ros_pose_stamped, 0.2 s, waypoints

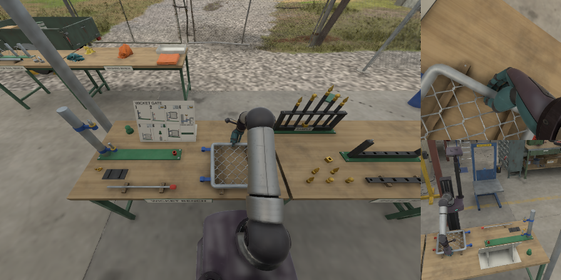R 637 -6 824, -56 18 -81, 82 0 -57, 17, tips 16 31 124, 22 64 125, 4 64 125, -12 63 122, -27 64 109. Base. Head 0 50. Camera 22 153 1611, 64 0 -77, 0 -100 0
pose: {position: {x: 0.6366, y: -0.0063, z: 0.8244}, orientation: {x: -0.690, y: -0.654, z: 0.150, w: 0.271}}
gripper: {position: 0.0173}
thumb: {thumb_x: 0.0156, thumb_y: 0.0313, thumb_z: 0.1238}
index: {index_x: 0.0220, index_y: 0.0637, index_z: 0.1254}
middle: {middle_x: 0.0044, middle_y: 0.0636, middle_z: 0.1246}
ring: {ring_x: -0.0122, ring_y: 0.0633, ring_z: 0.1218}
little: {little_x: -0.0273, little_y: 0.0641, little_z: 0.1092}
base: {forward: 0.0000, left: 0.0000, turn_left: 0.000}
head: {pan: -0.001, tilt: 0.873}

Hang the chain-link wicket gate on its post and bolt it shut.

pose: {position: {x: 0.6370, y: -0.0064, z: 0.8594}, orientation: {x: -0.699, y: -0.667, z: 0.110, w: 0.233}}
gripper: {position: 0.0023}
thumb: {thumb_x: 0.0203, thumb_y: 0.0693, thumb_z: 0.1046}
index: {index_x: 0.0202, index_y: 0.0412, index_z: 0.1164}
middle: {middle_x: 0.0049, middle_y: 0.0533, middle_z: 0.1202}
ring: {ring_x: -0.0116, ring_y: 0.0566, ring_z: 0.1196}
little: {little_x: -0.0271, little_y: 0.0606, little_z: 0.1086}
base: {forward: 0.0000, left: 0.0002, turn_left: 0.000}
head: {pan: 0.001, tilt: 0.874}
